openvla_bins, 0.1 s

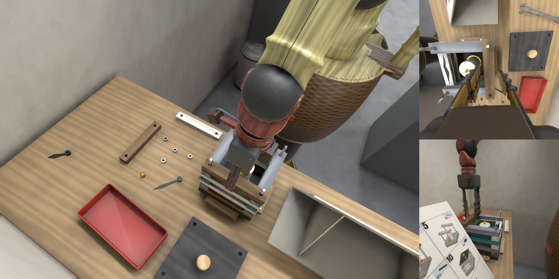R 63 84 572, -8 54 84, -52 70 -50, 44. Base. Camera 695, 8 -55 -83

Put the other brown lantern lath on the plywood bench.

127 130 131 128 129 129 8 128 128 128
